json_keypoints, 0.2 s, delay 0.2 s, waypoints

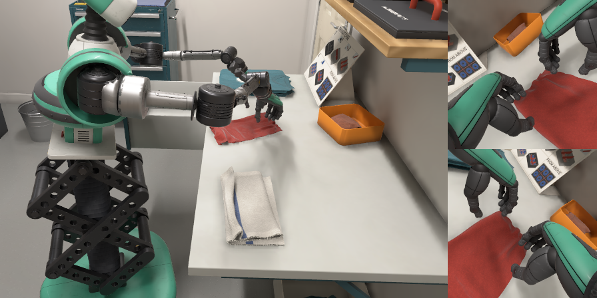R 613 57 871, -9 15 -98, 88 48 -1, 38, tips 15 22 124, 21 75 125, 4 75 125, -13 77 122, -27 79 110. L 621 174 870, -2 -14 -99, -96 29 -3, 42, tips 15 -19 124, 21 -75 125, 4 -76 125, -12 -77 121, -27 -79 110. Base. Camera 105 -1181 1520, 24 83 -51, 96 -26 2
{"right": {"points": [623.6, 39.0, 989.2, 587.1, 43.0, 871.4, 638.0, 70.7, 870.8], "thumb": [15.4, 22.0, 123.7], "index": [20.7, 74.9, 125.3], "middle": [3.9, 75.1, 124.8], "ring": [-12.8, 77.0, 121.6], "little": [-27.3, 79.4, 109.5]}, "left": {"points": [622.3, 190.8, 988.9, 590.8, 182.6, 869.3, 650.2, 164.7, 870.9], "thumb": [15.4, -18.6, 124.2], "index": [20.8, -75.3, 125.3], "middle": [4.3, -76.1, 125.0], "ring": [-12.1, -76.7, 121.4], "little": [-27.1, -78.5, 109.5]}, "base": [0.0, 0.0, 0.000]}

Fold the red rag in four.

{"right": {"points": [647.6, 47.9, 977.1, 609.2, 51.6, 859.0, 666.4, 81.0, 858.8], "thumb": [15.1, 16.9, 123.9], "index": [20.8, 75.9, 125.4], "middle": [3.9, 76.5, 124.9], "ring": [-12.8, 76.8, 121.6], "little": [-27.3, 79.9, 109.5]}, "left": {"points": [653.7, 192.2, 977.3, 621.9, 185.7, 857.4, 683.3, 165.9, 859.5], "thumb": [15.4, -16.9, 124.1], "index": [20.8, -76.0, 125.2], "middle": [4.0, -76.1, 124.9], "ring": [-12.2, -77.3, 121.3], "little": [-27.2, -78.9, 109.5]}, "base": [0.2, 0.4, 0.000]}
